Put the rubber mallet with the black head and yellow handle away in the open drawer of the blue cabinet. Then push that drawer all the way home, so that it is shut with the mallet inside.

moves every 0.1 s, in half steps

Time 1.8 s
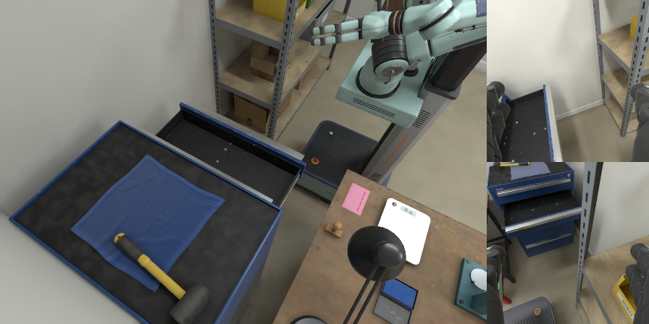C557 R594644579436555447442509581152t500408677i515590678m485590678e719571598 L571633463429547552567521571152t500592677i515409678m485409678e707600449

hold
L493504488500496500500t500496500i500504500m500504500
L481512469500488500500t500493500i500508500m500508500
L468522446503478501500t500490500i500510500m500510500
L457532427504468500500t500490500i500510500m500510500
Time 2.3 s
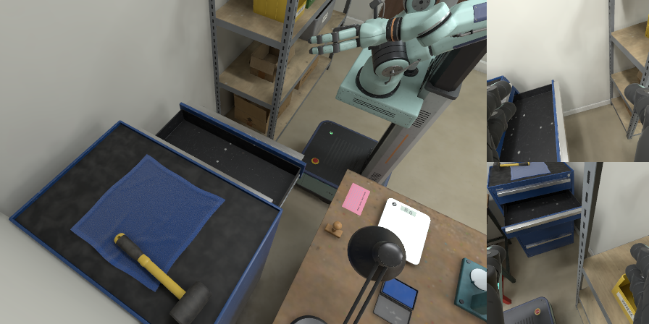C557 R594644579436555447442509581152t500408677i515590678m485590678e719571598 L567636455423546545558520579141t500583677i515419678m485419678e705598449

L450534416504464500500t500491500i500510500m500510500
L447534413503464501500t500493500i500510500m500510500
L446534411503462501500t500494500i500510500m500510500
L446534411503462501500t500494500i500511500m500511500
L446532411503462501500t500493500i500511500m500511500
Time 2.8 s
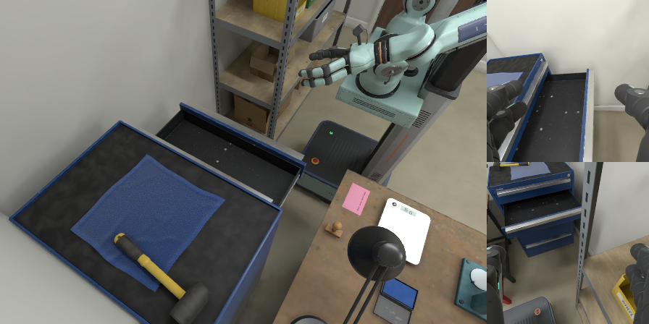C557 R594644579436555447442509581152t500408677i515590678m485590678e719571598 L552645431413544520531518594113t500571677i515435678m485435678e696592444

L446530411503462501500t500493500i500511500m500511500
L446530411503460501500t500492500i500504500m500504500
L446528411503460501500t500492500i500504500m500504500
L446528411501462502500t500491500
L446528410501462502500t500500499i500504500m500504500
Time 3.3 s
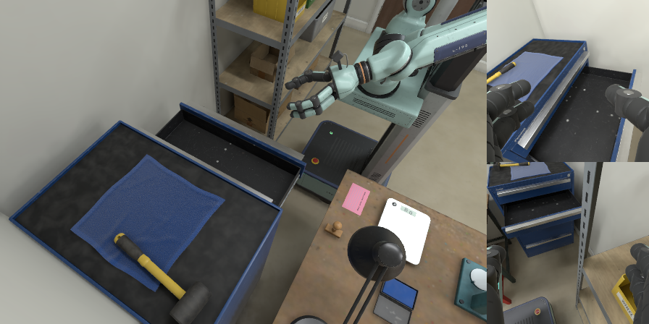C557 R594644579436555447442509581152t500408677i515590678m485590678e719571598 L538653407410543492498515599093t500559677i515444678m485444678e684591428

L446526410503462501500t500491500i500511500m500511500
L446524410503464501500t500501500i500501500m500501500
L446524411503464501500
L446524410503464501500t500501500i500495500m500495500
L445524408503466501500
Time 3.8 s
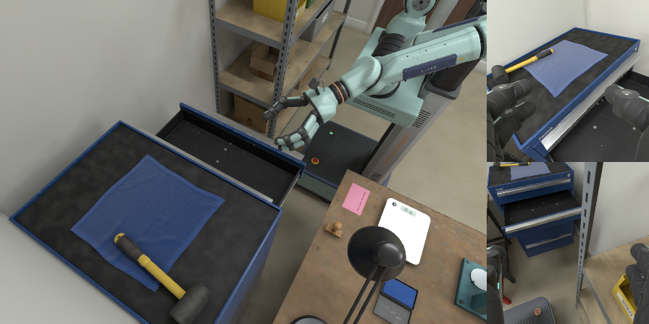C557 R594644579436555447442509581152t500408677i515590678m485590678e719571598 L525660382416543466468512594091t500559677i515446678m485446678e666594412

L445522408503468501500e411506459
L447522409503468501500e410506466
L449522408503468501500e408506473
L449522408503470501500
L449520408503474501500
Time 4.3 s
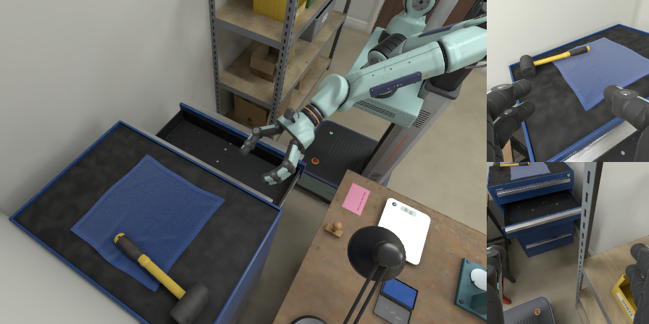C557 R594644579435555447442509581152t500408677i515590678m485590678e719571598 L511667358427543447444508583090t500557677i515445678m485445678e643596403

L451520407503476501500
L453522407503476501500e425532473
L454524404503478503500
L456526403505480502500
L456526403504480500500
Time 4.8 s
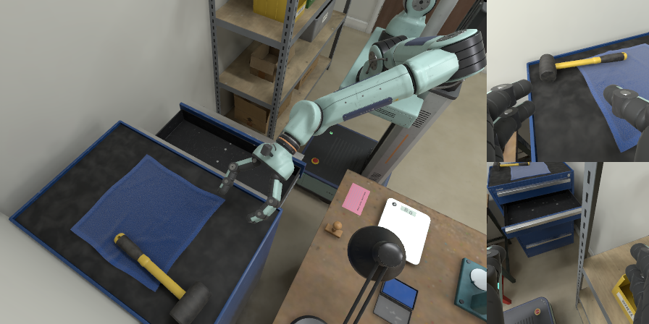C557 R594644578436555447442509581152t500408677i515590678m485590678e719571598 L500673332438545435429505571090t500557677i515445678m485445678e624605396

L456526403503482501500
L458528403503486503500
L463530400505488502500
L466528408505490502500
L470524424503492503500
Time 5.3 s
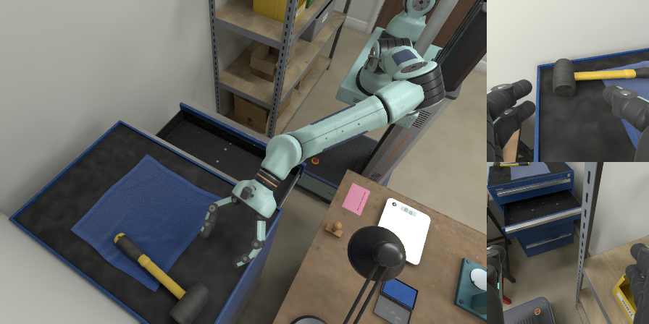C557 R594644579436555447442509581152t500408677i515590678m485590678e719571598 L491680307446547430422501562090t500557677i515445678m485445678e608621389

L477520440
L483514457501496502500
L490508474
hold
L499498498
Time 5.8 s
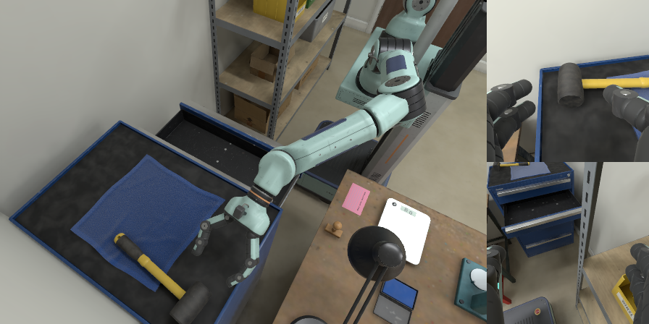C557 R594644579436555447442509581152t500408677i515590678m485590678e719571598 L488683299447547429420500560090t500557677i515445678m485445678e602631387

hold
L500500500
L497504499t500499500i500501500m500501500
L487518488504500499500t500496500i500505500m500505500
L476534477505500496500
L468548467505500496500t500496500i500505500m500505500
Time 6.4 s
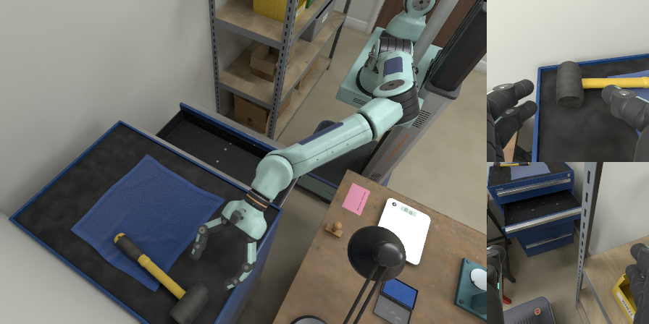C557 R594644579436555447442509581152t500408677i515590678m485590678e719571598 L485687296447549430420500560084t500555677i515448678m485448678e598635387

L467554464505502496500t500496500i500505500m500505500
L468552463t500496500i500505500m500505500
L472546466t500496500i500505500m500505500
L478538472t500495500i500505500m500505500
L486528480t500495500i500505500m500505500
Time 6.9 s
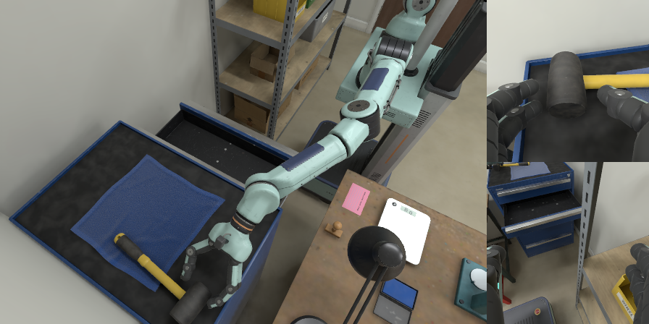C557 R594644579436556447442509581152t500408677i515590678m485590678e719571598 L478700287448552432421500561071t500549677i515455678m485455678e583656390

L493516488t500495500i500505500m500505500
L496506495t500495500i500505500m500505500
Lt500495500i500506500m500506500
Lt500494500i500506500m500506500
Lt500494500i500506500m500506500
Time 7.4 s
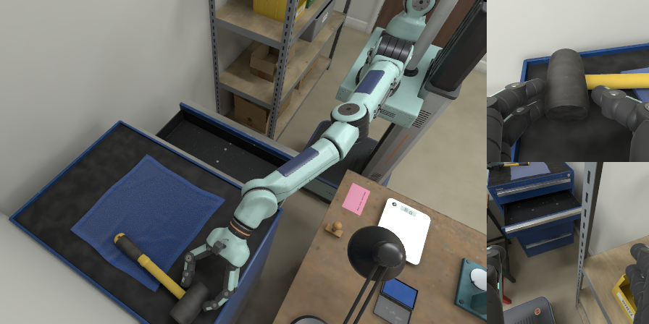C557 R594644579436555447442509581152t500408677i515590678m485590678e719571598 L477702286448551432421500561056t500541677i515463679m485462679e580660392

L500498500t500494500i500506500m500500499
Lt500494499i500506499
Lt500499500i500506500
Lt500494499i500505499m500506500
Lt500484496i500512497m500513498
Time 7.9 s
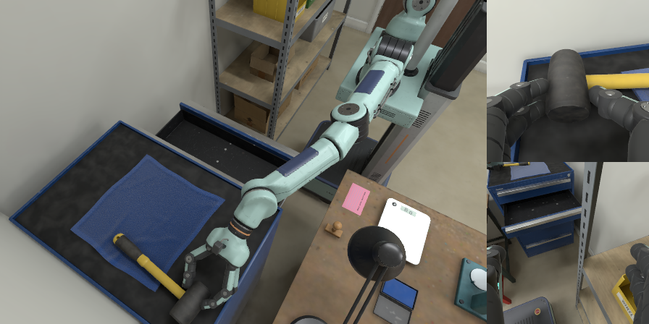C557 R594644579436555447442509581152t500408677i515590678m485590678e719571598 L476702286448551432421500561049t500537677i515468679m485463678e580660392

Lt500474491i500519494m500520495
Lt500472490i500521493m500521494
Li500521493m500522494
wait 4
L502498499
hold
hold
L500498500
L501494502
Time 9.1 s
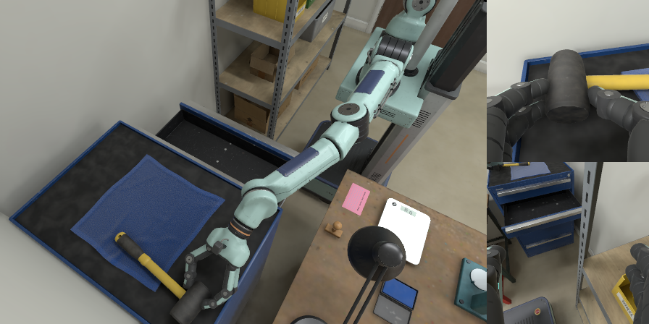C557 R594644579436556447442509581152t500408677i515590678m485590678e719571598 L477702286448551432421500561046t500535676i515469678m485464678e580660392

L502482506
L505466509
L510448513
L511438517
L510444515
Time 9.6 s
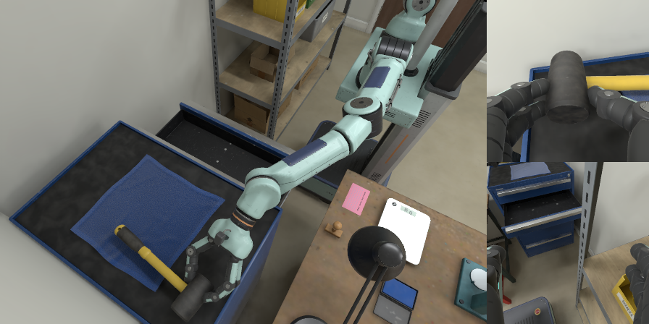C557 R594644578436556447442509581152t500408677i515590678m485590678e719571598 L478692288448551432421501561046t500535676i515469678m485464678e585651389

L506460510
L504478505
hold
hold
hold
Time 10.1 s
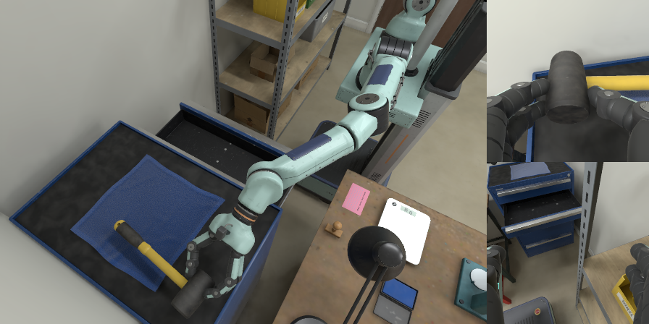C557 R594644578436556447442509581152t500408677i515590678m485590678e719571598 L479688289448552432421501561046t500535676i515469678m485464678e588647388

L506496526501500502500e519466495
L511494551503498501500e537438496
L519494572e544424498
L522494579504498500500
L524498585504498499500
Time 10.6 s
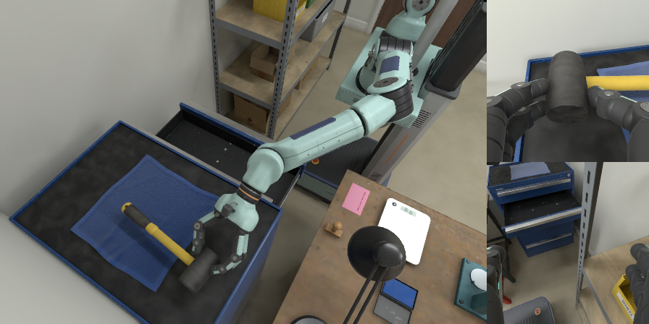C557 R594644578436556447442509581152t500408677i515590678m485590678e719571598 L483688305449553432420500560046t500535676i515469678m485464678e596633388

L526498595504498499500
L529496607506498498500
L528494611506498498500
L528494611506498498500
L528496609506498498500e509436535
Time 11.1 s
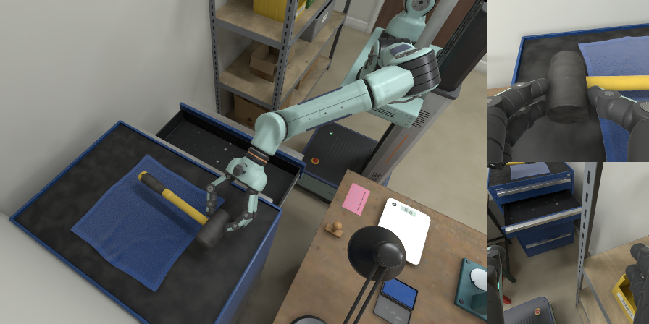C557 R594644578436556447442509581152t500408677i515590678m485590678e719571598 L490688332452557433419499558046t500535676i515469678m485464678e604616393

L528496609505498496500
L528494611503498497500
L528494611504496499500
L528496609506496498500
L528498609506498498500
